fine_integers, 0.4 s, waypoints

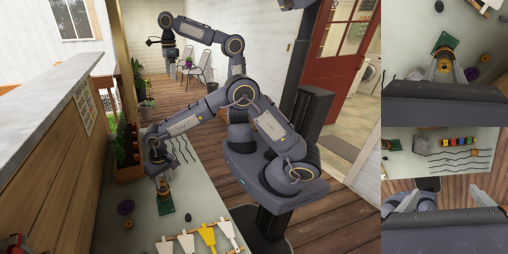R 391 -335 484, 0 0 -100, 0 -100 0, 110. L 534 15 141, 0 0 -100, 90 44 0, 32. Base. Camera 568 536 690, -26 -83 -50, -95 31 -3
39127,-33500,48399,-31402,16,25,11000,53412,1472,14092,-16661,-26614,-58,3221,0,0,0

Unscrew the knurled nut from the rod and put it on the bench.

39100,-33474,48418,-31404,9,2,11000,53368,1356,14026,-14096,-28046,-58,2238,7,-5,-1
